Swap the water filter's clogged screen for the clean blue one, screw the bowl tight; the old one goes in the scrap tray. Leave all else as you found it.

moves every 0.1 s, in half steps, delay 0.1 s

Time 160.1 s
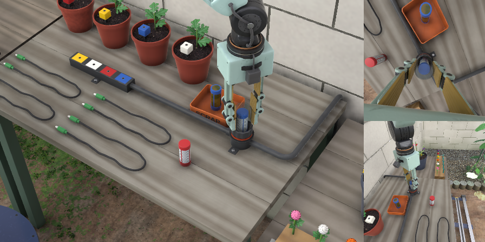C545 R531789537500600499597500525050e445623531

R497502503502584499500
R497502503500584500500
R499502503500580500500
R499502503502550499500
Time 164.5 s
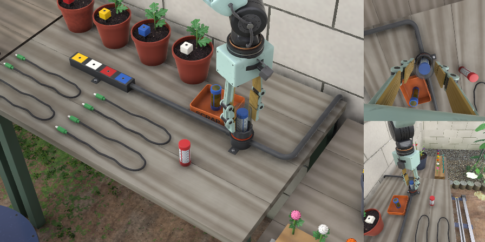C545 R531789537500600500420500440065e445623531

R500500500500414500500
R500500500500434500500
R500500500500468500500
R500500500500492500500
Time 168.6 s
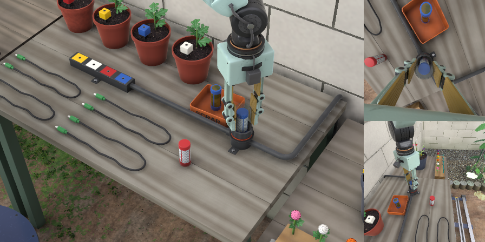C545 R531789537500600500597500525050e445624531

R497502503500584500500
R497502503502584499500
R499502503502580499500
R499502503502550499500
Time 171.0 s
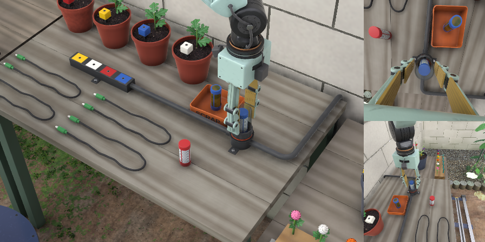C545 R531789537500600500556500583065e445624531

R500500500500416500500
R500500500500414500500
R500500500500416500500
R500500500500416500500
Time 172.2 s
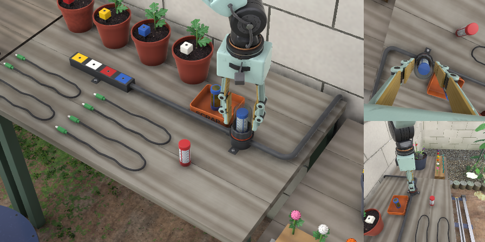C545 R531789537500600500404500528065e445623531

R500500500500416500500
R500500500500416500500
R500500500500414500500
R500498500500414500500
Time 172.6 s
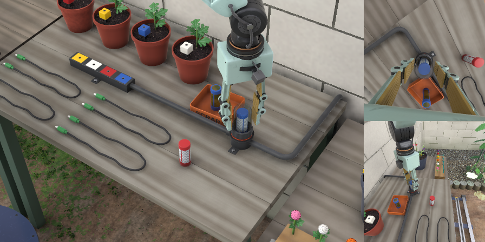C545 R531789537500600500406500467065e445623531

R500500500500416500500
R500500500500416500500
R500500500500416500500
R500500500500434500500
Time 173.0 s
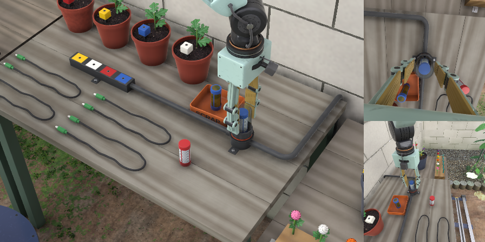C545 R531789537500600500443500418065e445623531

R500500500500468500500
R500500500500492500500
hold
hold
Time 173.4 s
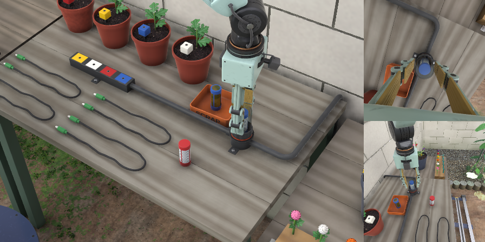C545 R531789537500600500463500407065e445623531

R500500500500500500460
R500500500500500500460
R500500500500500500460
R500500500500500500460
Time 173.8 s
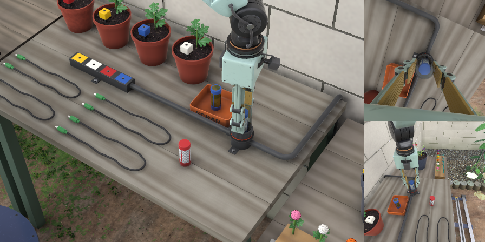C545 R531789537500600500463500407051e445624531

R500500500500500500490
R500500500500500500490
R500500500500520500490
R500500500500552500500
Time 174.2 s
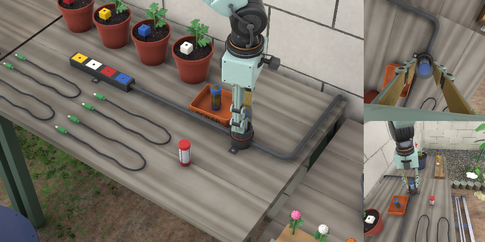C545 R531789537500600500462500408050e445624531

R500500500500576500500
R500500500500584500500
R500500500500586500500
R500500500500586500500
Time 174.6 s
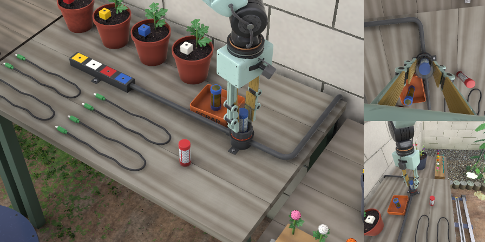C545 R531789537500600500419500441050e445624531

R499500498500584500500
R499500498500584500500
R497500499500584500500
R497500499500586500500
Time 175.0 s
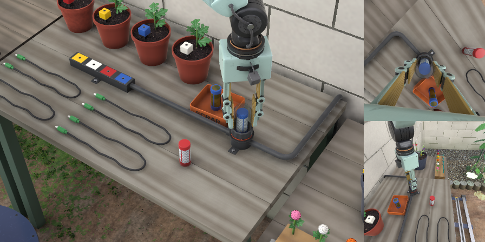C545 R531789537500600500400500500050e445624531

R497500499500586500500
R497500499500584500500
R497500499500584500500
R497500499500586500500
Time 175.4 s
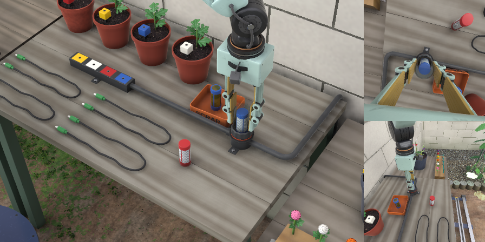C545 R532789537500600500418500558050e445624531

R496500500500586500500
R496500500500584500500
R496500500500584500500
R496500500500586500500
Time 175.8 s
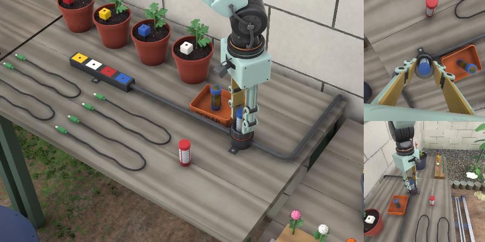C545 R532789537501600500468500595050e445624531

R496500500501586502500
R496500500501586502500
R496500500501584502500
R495500502501584502500
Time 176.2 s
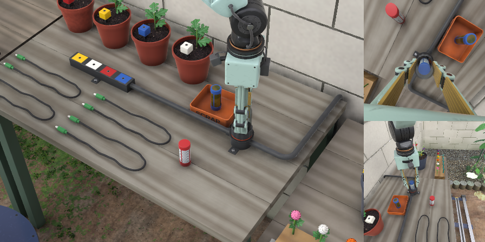C545 R532789537501600500530500595050e445624531

R495500502501584502500
R495500502501586502500
R496500502501586502500
R496500502501584502500
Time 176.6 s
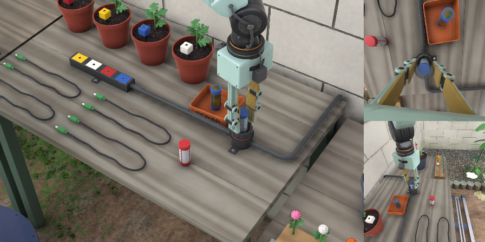C545 R532789537501600499580500560050e445624531

R496500502503584501500
R497500503502586499500
R497500503500588500500
R498500501500588500500
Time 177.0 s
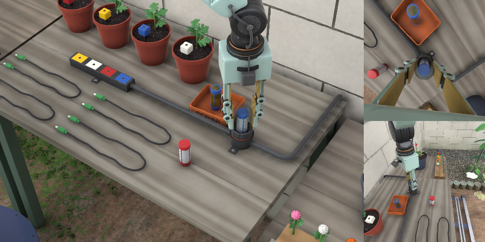C545 R531790537501600500600499504051e445624531

R497500499502590504490
R497502499502586504490
R497502499499556503490
hold
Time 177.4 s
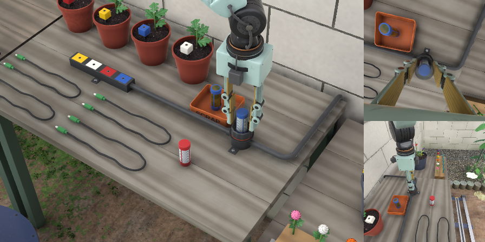C545 R531789537501600500586500448051e445623531

hold
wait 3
R498502501500504500540
hold
hold
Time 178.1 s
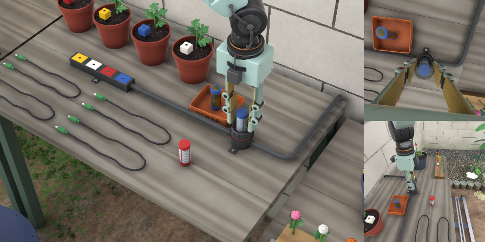C545 R531789537500600500583500445050e445624531

hold
hold
hold
hold
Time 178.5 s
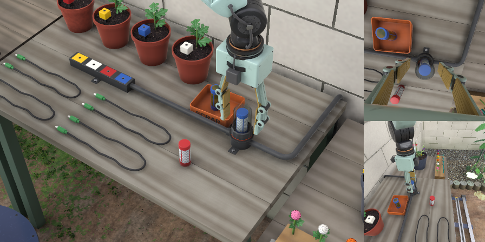C545 R531790537500600500583500444090e445624531

hold
R500492500
R500480500
R500460500
R500440500
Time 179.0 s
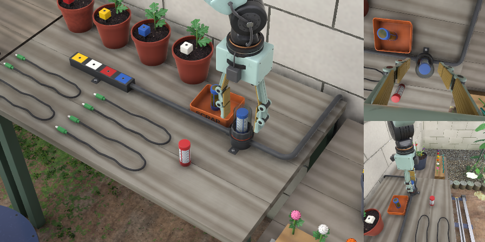C545 R531787537500600500583499444090e445623531

R498422501
R496406500
R487402499
R469404499
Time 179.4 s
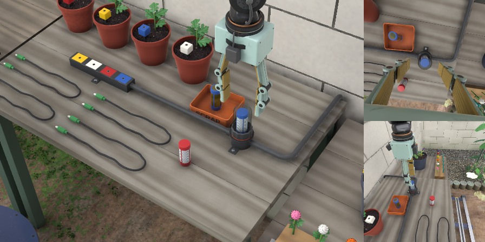C545 R530770537501600500583499444090e438614531

R448416497
R429432497
R420452496
R422470497
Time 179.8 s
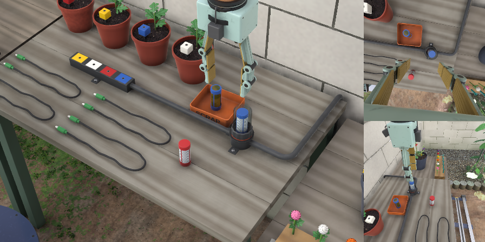C545 R519753536502600500583498444090e426599530

R437482497
R455490498
R475496498
R491500500
